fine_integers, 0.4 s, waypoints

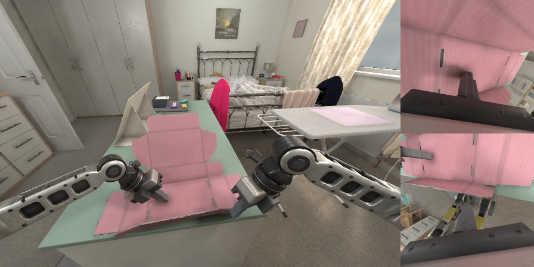R 302 -132 95, 0 42 -91, 33 -86 -39, 0. L 420 73 16, 3 -54 -84, 3 -84 54, 0. Base. Head -8 32. Camera 127 -13 458, 84 -12 -53, -14 -99 0
30229,-13170,9471,-26783,-4471,-1007,0,41967,7316,1593,25695,537,251,0,0,0,0,-1402,5599

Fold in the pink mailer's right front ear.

29496,-15590,8873,-26189,-774,129,0,41980,7318,562,25803,556,169,107,16,-9,-3,-1401,5595
